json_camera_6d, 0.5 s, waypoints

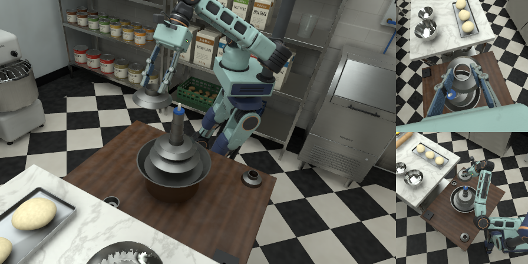R -132 -147 840, -38 92 6, -89 -38 26, 49. Base. Camera 866, 12 -79 -60
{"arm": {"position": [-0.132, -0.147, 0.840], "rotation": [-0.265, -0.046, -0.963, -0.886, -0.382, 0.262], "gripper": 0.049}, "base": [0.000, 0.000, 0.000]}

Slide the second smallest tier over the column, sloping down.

{"arm": {"position": [-0.051, -0.137, 0.873], "rotation": [-0.258, -0.035, -0.966, -0.892, -0.376, 0.251], "gripper": 0.036}, "base": [0.000, 0.000, 0.000]}
